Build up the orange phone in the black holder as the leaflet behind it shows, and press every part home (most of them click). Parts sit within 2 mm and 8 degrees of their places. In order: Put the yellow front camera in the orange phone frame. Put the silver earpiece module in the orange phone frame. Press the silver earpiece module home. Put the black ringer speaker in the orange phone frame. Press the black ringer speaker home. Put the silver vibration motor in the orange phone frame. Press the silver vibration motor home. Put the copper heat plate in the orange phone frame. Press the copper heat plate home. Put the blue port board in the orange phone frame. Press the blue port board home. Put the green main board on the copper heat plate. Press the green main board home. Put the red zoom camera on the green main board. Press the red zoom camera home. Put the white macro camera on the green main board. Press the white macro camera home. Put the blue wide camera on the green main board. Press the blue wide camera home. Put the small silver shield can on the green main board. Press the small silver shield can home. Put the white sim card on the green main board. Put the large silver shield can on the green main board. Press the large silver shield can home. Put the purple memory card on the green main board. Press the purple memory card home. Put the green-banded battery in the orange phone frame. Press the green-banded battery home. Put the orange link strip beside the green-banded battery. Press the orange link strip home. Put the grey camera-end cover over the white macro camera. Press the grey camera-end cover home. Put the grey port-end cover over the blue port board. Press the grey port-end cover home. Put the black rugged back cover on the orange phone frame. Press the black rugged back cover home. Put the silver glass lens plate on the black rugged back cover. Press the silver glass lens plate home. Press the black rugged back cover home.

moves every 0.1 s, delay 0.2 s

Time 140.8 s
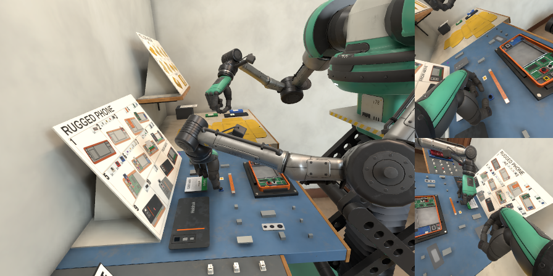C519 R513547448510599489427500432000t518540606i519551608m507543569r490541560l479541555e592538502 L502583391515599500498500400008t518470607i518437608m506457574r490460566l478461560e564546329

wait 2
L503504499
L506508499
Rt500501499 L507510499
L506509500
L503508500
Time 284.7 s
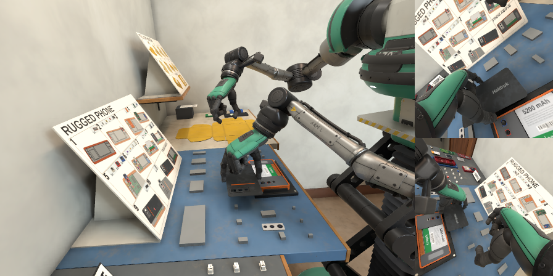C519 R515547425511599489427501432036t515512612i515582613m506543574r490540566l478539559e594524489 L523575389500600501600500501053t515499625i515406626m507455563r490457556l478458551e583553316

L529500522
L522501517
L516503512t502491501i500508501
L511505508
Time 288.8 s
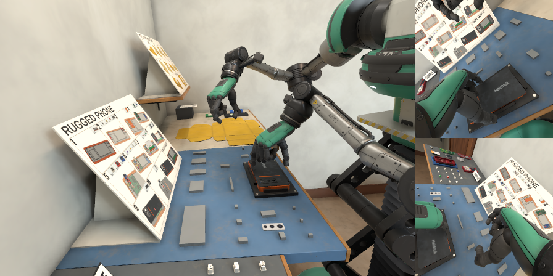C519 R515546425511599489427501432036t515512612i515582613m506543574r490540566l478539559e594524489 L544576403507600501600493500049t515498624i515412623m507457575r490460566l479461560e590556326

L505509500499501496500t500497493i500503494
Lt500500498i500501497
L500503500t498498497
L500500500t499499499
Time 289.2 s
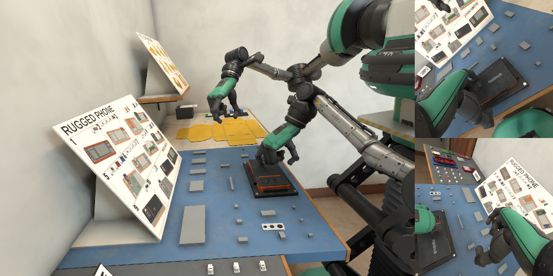C519 R515546425511599489427501432036t515512612i515582613m506543574r490540566l478539559e594524489 L548579403514599500599486499037t516489613i515418613m507457575r490460566l479461560e591556326

hold
L500500500t501500500
L500503500
L500505500
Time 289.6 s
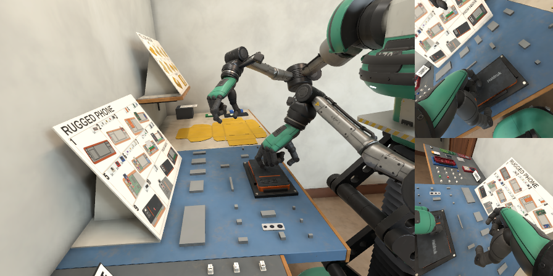C519 R515546425511599489427501432036t515512612i515582613m506543574r490540566l478539559e594524489 L548580403514599500599486499036t515488612i515418613m507457575r490460566l479461560e591556326

L500507500
L501509500
L502510500500500499500
L502511500i500498502
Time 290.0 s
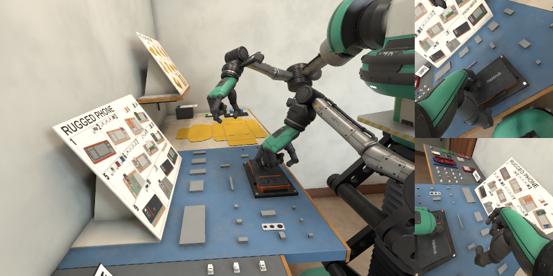C519 R515546425511599489427501432036t515512612i515582613m506543574r490540566l478539559e594524489 L548581403512599500599488500035t515488612i515420611m507457575r490460566l479461560e591556325

L502512500
L503512500
L503513500i500495505
hold
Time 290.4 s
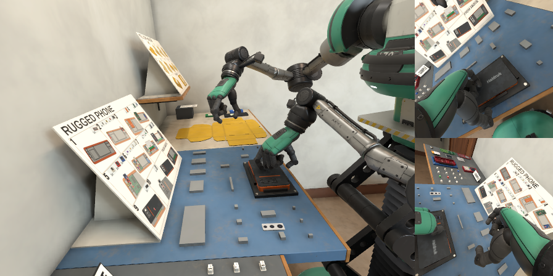C519 R515546425511599489427501432036t515512612i515582613m506543574r490540566l478539559e594524489 L547581403511599501599489500034t515488612i516421609m507457575r490460566l479461560e592556325

Li500494506
Li499493507
hold
Li500492507
hold
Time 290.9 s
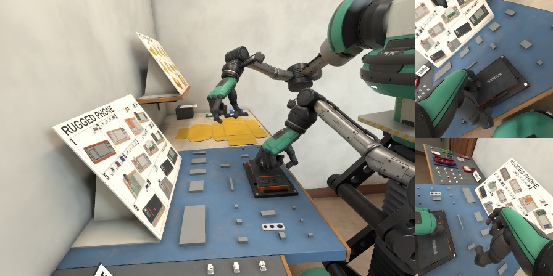C519 R515546425511599489427501432036t515512612i515582613m506543574r490540566l478539559e594524489 L547581403510599502599490500034t515488612i515421610m507457575r490460566l479461560e592556324

Li500491507
L503513500i500490507
L503503500
L503493500i500489505
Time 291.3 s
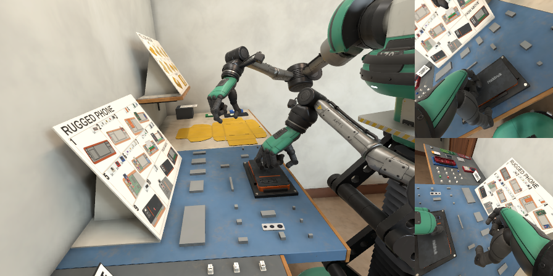C519 R516546425511599489427501432036t515512612i515582613m506543574r490540566l478539559e594524489 L547581403510599502600490500034t515488612i515421612m507457575r490460566l479461560e592556325

L501493500i500490503
L499496500i500491501
Li500502498
Li500505498
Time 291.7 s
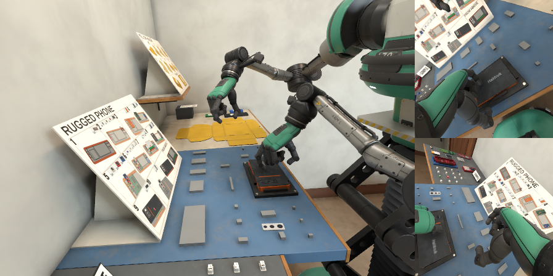C519 R515546425511599489427501432036t515512612i515582613m506543574r490540566l478539559e594524489 L548578403513599500599487500040t515488612i515410617m507457575r490460566l479461560e591556326

Li500506497 B500500501
Li500505498 B499497509
B499490525
L500500500i500502499 B499483544
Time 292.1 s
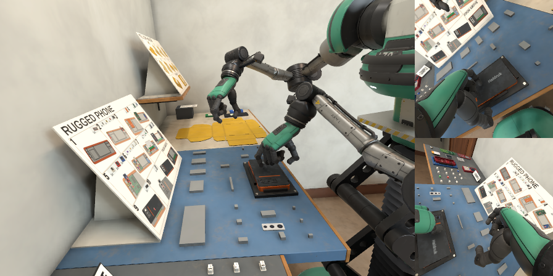C519 R515546424511599489427501431036t515512612i515582613m506543574r490540566l478539559e593524489 L548578403514599500599486500037t515488612i515416614m507457575r490460566l479461560e592556326

B499478557
B498475562
B499476560
B499481550
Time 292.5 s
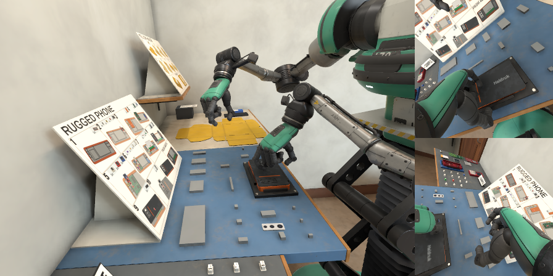C519 R509546417512599491438501422036t515512612i515582613m506543574r490540566l478539559e577524492 L545578400514599502598486515036t515488612i515418613m507457575r490460566l479461560e599556330

B499488533
hold
hold
hold
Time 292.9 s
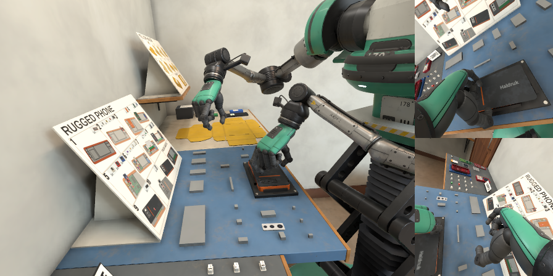C519 R505547411513599492446501416036t515512612i515582613m506543574r490540566l478539559e566524492 L543578398514599503596486524036t515488612i515418613m507457575r490460566l479461560e604556334

hold
hold
R503504493500493500500t501504495i501496495 L499493495500502500500
R506507485500486500500t500502500i500497500 L498486487501504501500
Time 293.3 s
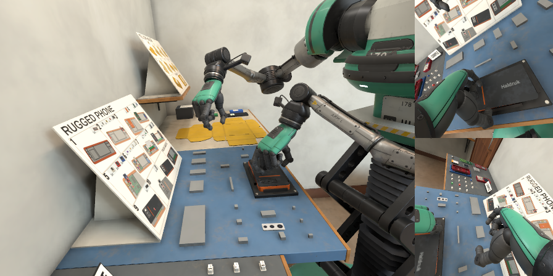C519 R506546410513599492446501416036t515512612i515582613m506543574r490540566l478539559e566524492 L543578398513599504596486524036t515488612i515418613m507457575r490460566l479461560e604556334

R507509479500482500500t500504500i500496500m500500497r500500497l501501498 L496482474502507502500
R507510478500482501500t500500499i500500499m500501500r499500500l501500501 L495483464502509502500
R508511478500481501500t501503497i501498497m500500499r500500499l501500500 L493483454502511502500
R508511479501481500500i500498498m500500498r500501498l500500498 L492482448502512502500
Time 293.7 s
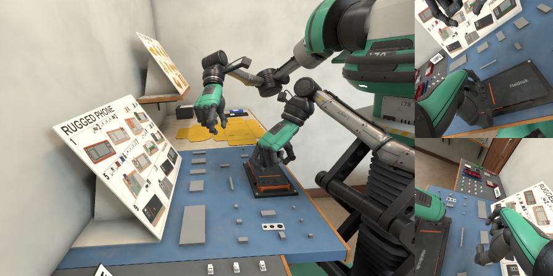C519 R508550404514599495466501406030t515516610i515578611m506544573r490540564l479539558e562528487 L542572388511599504598488515036t515488612i515418613m507457575r490460566l479461560e605556325

R508511479501481500500t500500498i500500498m500500501r500500501l500500501 L491482445503512502500
R508511478500481500500t500500499i500500499m500500501r500500501l500500501 L491482445503512502500e513487449
R509511479500481500500t500499499i500501499m500500502r500500502l500500502 L491481445503513502500e514484450
R508510479500481500500m500500501r500500501 L491481444503513502500
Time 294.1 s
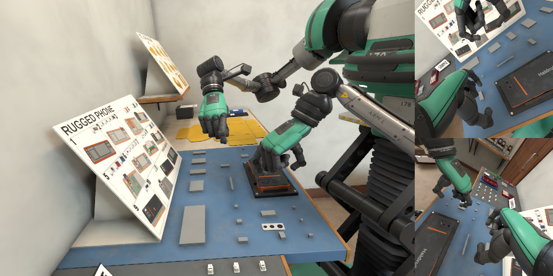C519 R512555395515599500492501400029t516517607i516577608m506544573r490540565l479539559e557531478 L539565367509599506600491498036t515488612i515418613m507457575r490460566l479461560e610553306

R508511479500481500500 L492482445503513502500
R508511479500481501500 L491482445503512502500
R509511480500481501500 L491482445503512501500
R509510480500481500500 L491482444504512501500
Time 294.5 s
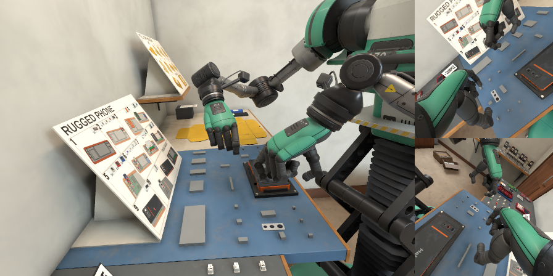C519 R515559387514599504519501402029t516516607i516577607m506544574r490540566l479539560e552533469 L536557344507599508598495479036t515488612i515418613m507457575r490460566l479461560e618545288

R508510479500481500500 L491481445504512501500
R508511479500481500500 L491482447504512501500
R508511479500481500500 L493484454503511501500
R508511479500481500500 L495488464503509501500
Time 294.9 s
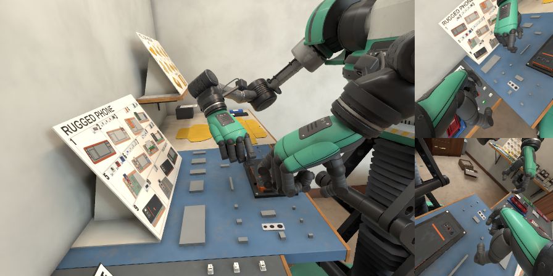C519 R519564379513599508545501411029t516516607i516577607m506544574r490540566l479539560e548534459 L533549322507599512593498463036t515488612i515418613m507457575r490460566l479461560e623536277

R508510479499481501500 L497493479
R509510480499481501500
R509511480500481500500
R508511480500481500500
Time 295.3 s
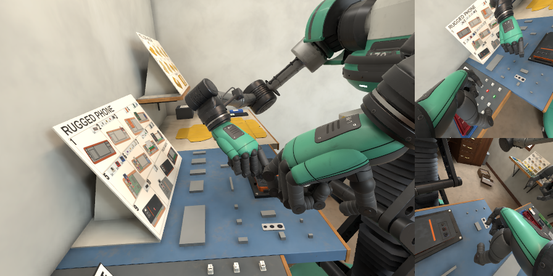C519 R522568371510599510568501426029t516516607i516577607m506544574r490540566l479539560e545534448 L532546312507599515589501455036t515488612i515418613m507457575r490460566l479461560e624532275

R508511480500481500500
R509510479500481501500e493491472
R509510479500481501500e491487473 Le499503502
R509510480500481500500e491485473
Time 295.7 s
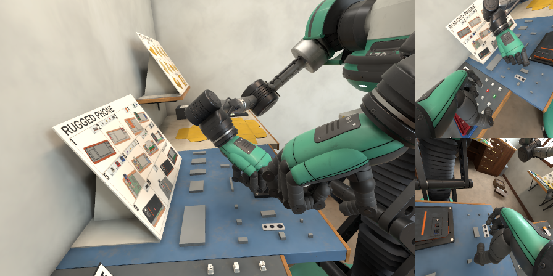C519 R526573362507599513585500447029t516516607i516578607m506544574r490540566l479539560e542532435 L532546312507599514590500455036t515488612i515418613m507457575r490460566l479461560e624532275

R508512481499481500500e493485471
R508512481499481500500e495484470
R507514482499481500500e498485469
R506515484500482501500e502489468
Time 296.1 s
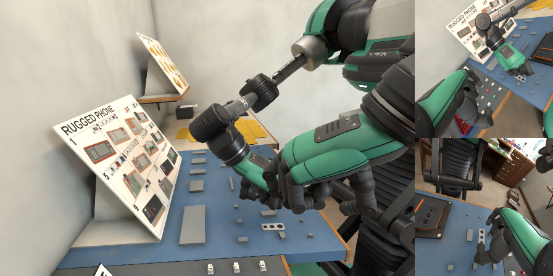C519 R529578354504599513596500472029t516516607i516578607m506544574r490540566l479539560e540526424 L532546312507599514590500455036t515488612i515418613m507457575r490460566l479461560e624533275

R504515490500484501500e503491475
R503513496500488500500e502492483 L500499500
R500508500500493500500
R500503500
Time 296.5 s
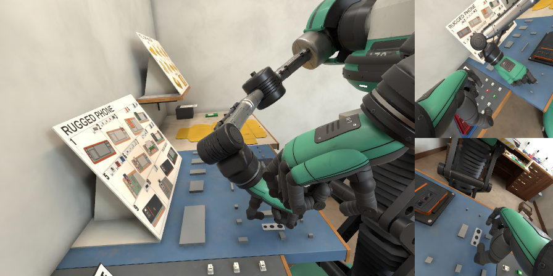C519 R531584350501599514600500494029t516516607i516578607m506544574r490540566l479539560e541521413 L532546312507599514590500455036t515488612i515418613m507457575r490460566l479461560e624533275

hold
hold
R500503503499501500500
R499507505
R499509506499501499500
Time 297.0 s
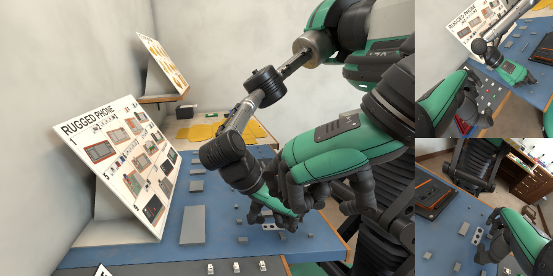C519 R531585350500599514600500496029t516516607i516578607m506544574r490540566l479539560e541521413 L532546312507599514590500455036t515488612i515418613m507457575r490460566l479461560e624533275

R500509503
R500507502
R500505501e499498500
R500503500
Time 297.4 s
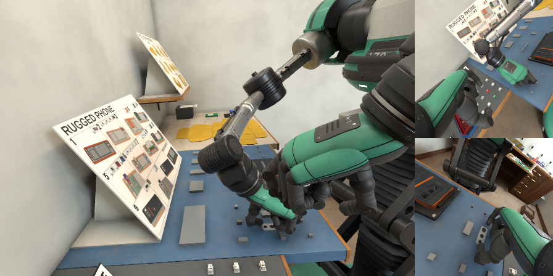C519 R531589352502599513600499495029t516516607i516578607m506544574r490540566l479539560e541523414 L532546312507599514590500455036t515488612i515418613m507457575r490460566l479461560e624533275

hold
hold
hold
Rt500505500i500495500
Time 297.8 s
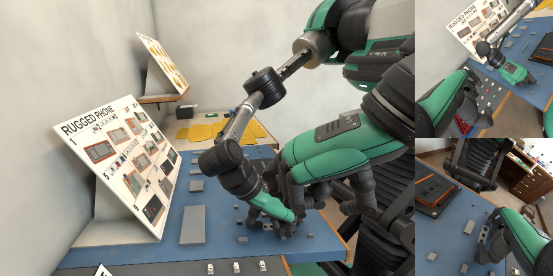C519 R531590352501599513600499495029t516517607i516578607m506544574r490540566l479539560e541522413 L532546312507599514590500455036t515488612i515418613m507457575r490460566l479461560e624533275

hold
Ri500495500
Rt500500499i500499500
Rt500502499i501497499m500500498r500500498l500500498
Rm500500497r500500497
R500499500t500503500m500500497r500500497l501500497
R500496500m500500497r500500497
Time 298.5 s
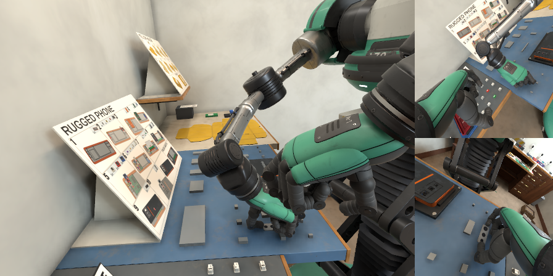C519 R531590352501599513600499495026t516518606i517574608m506544573r490540565l478539559e541522413 L532546312507599514590500455036t515488612i515418613m507457575r490460566l479461560e624533275

R500493501m500500497r500500497l501501498
R500491501t500503499i500496499m500500497l500501498
R500489500
R500487500m500500498r500501498l500501498
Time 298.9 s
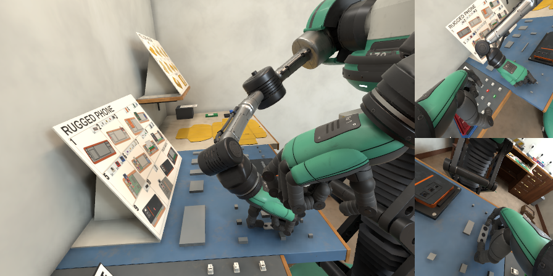C519 R531588352501599513600499495025t516519607i517574608m506544569r490540561l479540556e540522414 L532546312507599514590500455036t515488612i515418613m507457575r490460566l479461560e624533275

R500489500
hold
hold
hold
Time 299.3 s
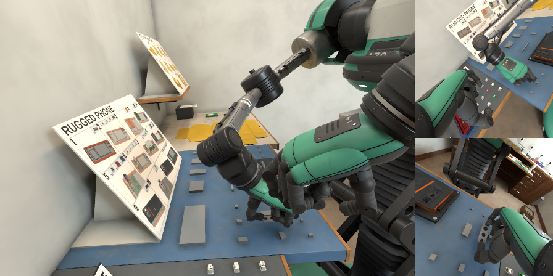C519 R531584352501599513600499495025t516519607i516574608m506544567r490541559l479541554e539521415 L532546312507599514590500455036t515488612i515418613m507457575r490460566l479461560e624533275

R500496501500508500500
R500493501500516500500
R500493504500520500500
R501495507500520499500
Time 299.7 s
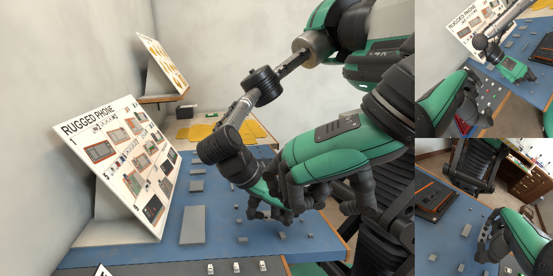C519 R531583352502599513599499488025t516519607i516574608m506544567r490541559l479541553e539522419 L532546312507599514590500455036t515488612i515418613m507457575r490460566l479461560e624533275

R501497509500520499500e497505530
R501497509500520500500
R502498509500519500500
R502499509500520499500
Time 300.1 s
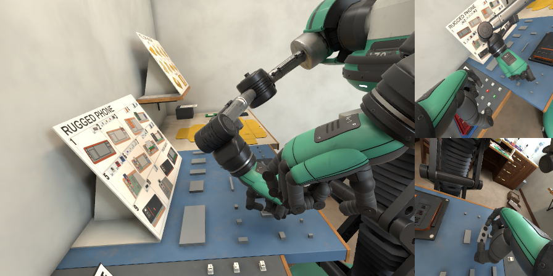C519 R531581355506599512592499461025t516519607i516574608m506544567r490541559l479541553e537524430 L532546312507599514590500455036t515488612i515418613m507457575r490460566l479461560e624533275

R502499509500520499500
R501499509500520500500
R501499509500519500500
R502499509500520499500
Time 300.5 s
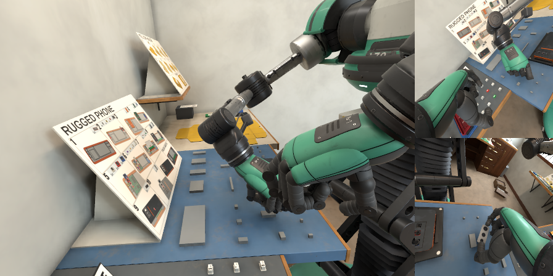C519 R532580358509599510578499437025t516519607i516574608m506544567r490541559l479541553e538526442 L532546312507599514590500455036t515488612i515418613m507457575r490460566l479461560e624533275

R502499509500520499500
R502500509500520500500
R502499509500519500500
R501499510500519500500e508498526
